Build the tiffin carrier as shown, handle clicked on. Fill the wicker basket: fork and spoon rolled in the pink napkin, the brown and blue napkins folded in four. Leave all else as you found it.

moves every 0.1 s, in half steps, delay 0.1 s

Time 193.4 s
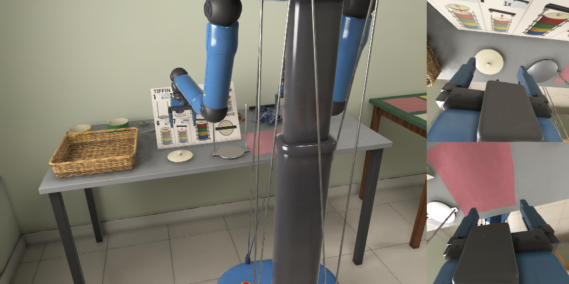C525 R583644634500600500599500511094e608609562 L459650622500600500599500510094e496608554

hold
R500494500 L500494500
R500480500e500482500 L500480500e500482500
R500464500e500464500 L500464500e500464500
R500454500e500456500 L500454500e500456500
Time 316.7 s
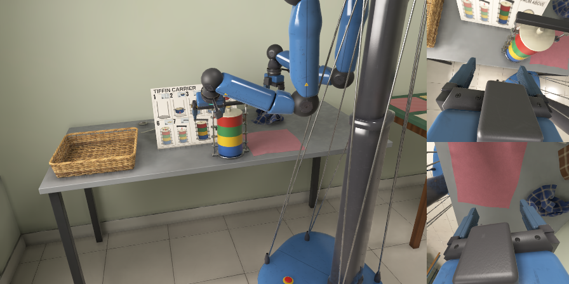C525 R568635652500600500452500588094e632597610 L489620573490577563599500515094e572596528

B496543449
B495547444
B496548441
B496547442
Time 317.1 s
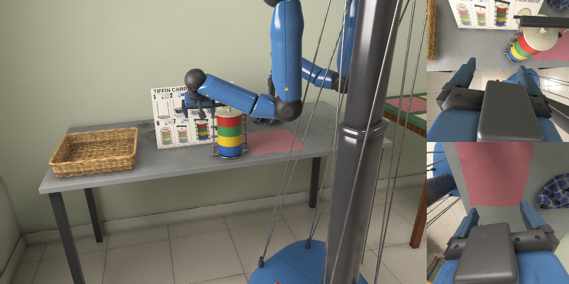C525 R571634643500600501465499594094e629597592 L481620575499577564600500501094e557596520

B496545445
B496542449
B496536456
B497529464
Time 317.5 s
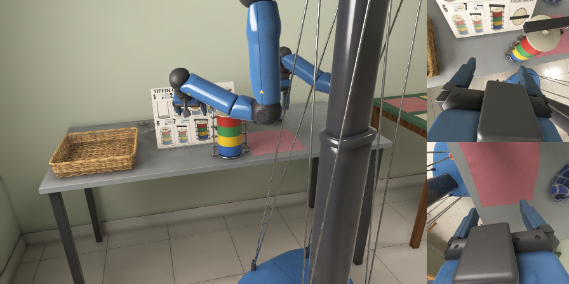C525 R574634633500600501481499598094e622597573 L474620582510577563599500484094e539596514

B497521474
B498512485
hold
hold
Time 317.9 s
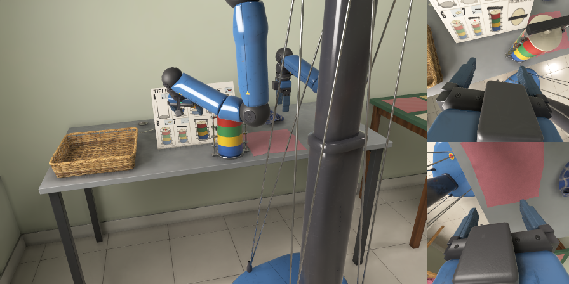C525 R574634628500600501489499599094e618597564 L470620585516576562597500476094e530596512

hold
hold
hold
hold
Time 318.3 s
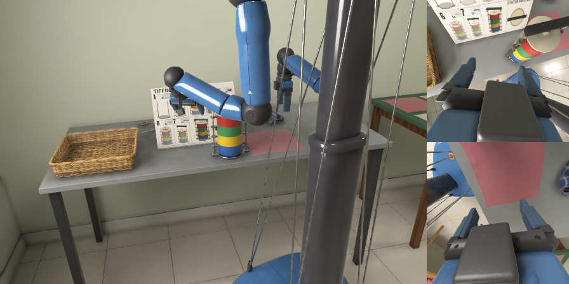C525 R575635629500600500489500599094e618597564 L472620586516577562597500476094e530596513

B500500500 E505500
E521500
E541500
E548500
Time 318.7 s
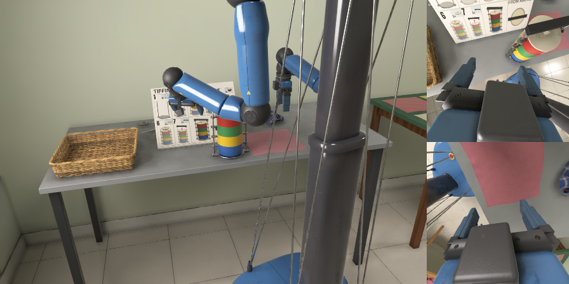C525 R574634628500600501489499599094e618597564 L471620585516577562597500476094e530596513

E537500
hold
hold
hold
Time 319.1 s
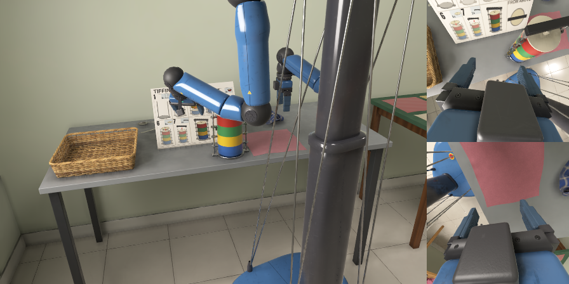C525 R575635628500600501489499599094e618597564 L471620585516577562597500476094e530596513

hold
hold
hold
R506514506 L486500497496498500460
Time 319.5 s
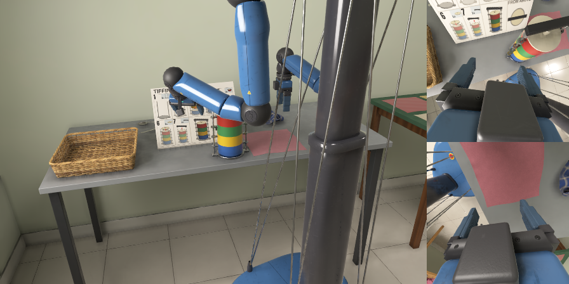C525 R575635628500600501489499599094e618597564 L471620585516577562597500476094e530596513

R514530513500498500500 L472500495490498502460
R519546519500496500500 L456500494484496503460
R523558525500496500500 L446500494480494503500
R527566529500496500500 L436498492478494503460
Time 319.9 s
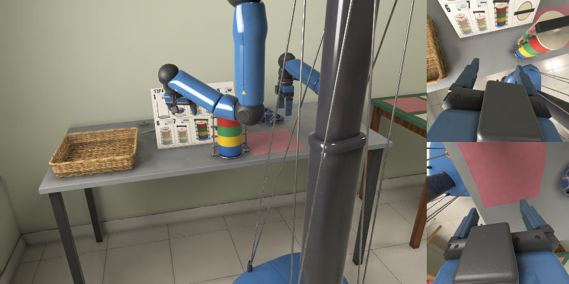C525 R578642632500600500487500599094e618597564 L464620584513582556598499478073e525597515

R531572533500494500500 L432498489476494503500
R533574533500494500500 L432498489476492503500
R531572531500494500500 L432498489476492503500
R531572531 L432498489476494505500
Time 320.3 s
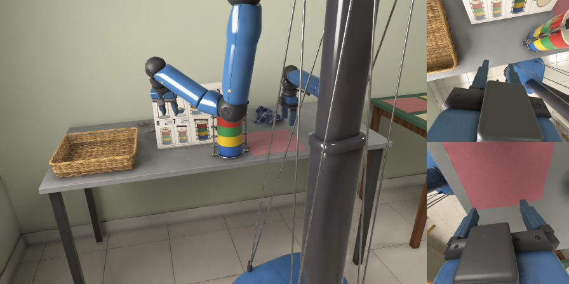C525 R584656638500600500484500599094e618597566 L451620582509590543598498483040e512596522

R529572529502496500500 L432498489474494505500
R521562521502496500500 L432498489474494505500
R512550512 L432496489476492503500
R506540506 L432496489476492503500
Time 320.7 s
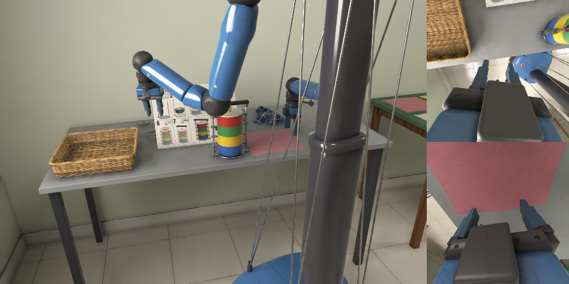C525 R590672644500600500481500598094e616596570 L436620580505597525599498488040e498593530

R502536500 L432496487476494505500
R500524500 L440496490478494505500
R500514500 L448496490482494503500
R500508500 L460496493486496503500
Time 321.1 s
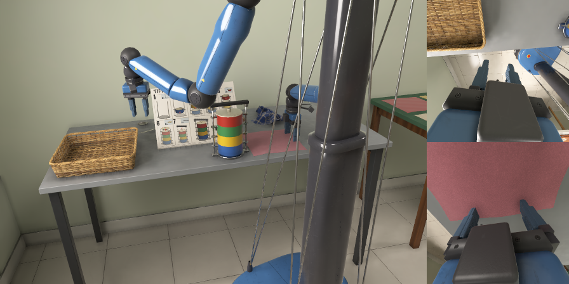C525 R591680644500600500481500598094e616596573 L422619578502600508600499493040e487588537

R500506500 L472498495490498502500
R500506500 L488498498
L498498498498500502500
hold
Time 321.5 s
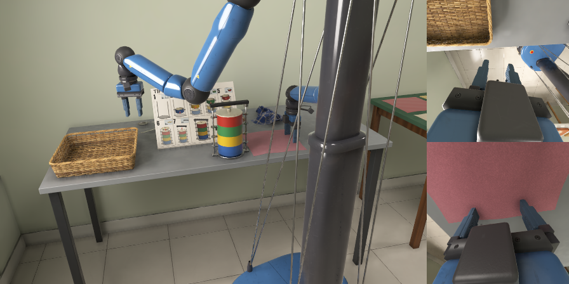C525 R590682645500600500481500598094e615596573 L416619577501600500600499495040e482585539

hold
L500500500
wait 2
R506500500
R512500502
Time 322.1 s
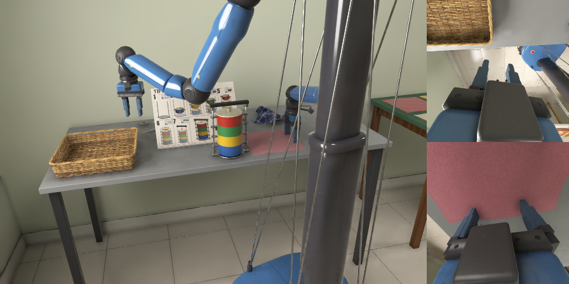C525 R590682645500600500481500598094e615596573 L416619577500600500600500495040e482585539

R520500503
R524500505
R528500505
R530500507
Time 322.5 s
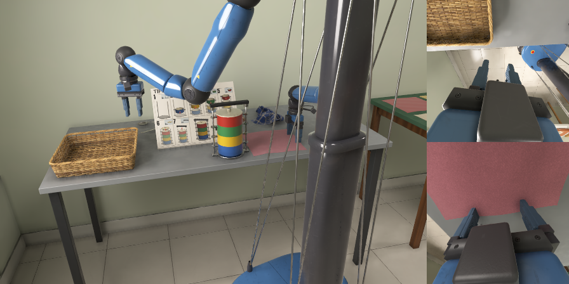C525 R594682645500600500481500598094e616596573 L416619577500600500600500495040e482585539

R530500505
R530498505
R532498505
R532500507
